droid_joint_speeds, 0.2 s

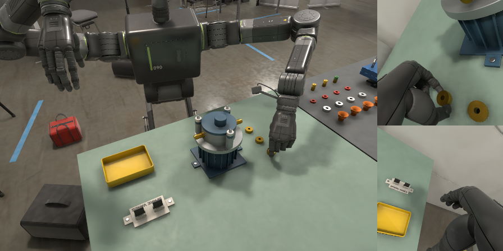R joints 136 58 -77 111 -86 102 -127, 435 -249 1130, 0 0 -100, 100 0 0, 96, tips 15 -12 123, 21 106 124, 4 106 125, -13 107 122, -28 104 102. L joints 122 67 -124 108 87 -38 12, 523 292 815, 1 0 -100, -87 50 -1, 13, tips 16 -28 124, 15 -66 125, 7 -45 62, -10 -42 56, -22 -42 51. Torso joints 175. Base. Camera 1037 -51 1417, -76 10 -65, 17 98 -5

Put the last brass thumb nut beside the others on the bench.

[0.00, 0.00, 0.00, 0.00, 0.00, 0.00, 0.00, 0.00, 0.000, 0.000, 0.000, 0.000, 0.000, 0.000, 0.000, 0.000, 0.000, 0.000, 0.000, 0.000, 0.000, 0.000, 0.000, -0.01, -0.02, 0.00, 0.00, -0.01, 0.01, 0.03, 1.00, 0.000, 0.000, 0.000, 0.000, 0.000, 0.000, 0.000, 0.000, 0.000, 0.000, 0.000, 0.000, 0.000, 0.000, 0.000, 0.000, 0.000, 0.000, 0.00]
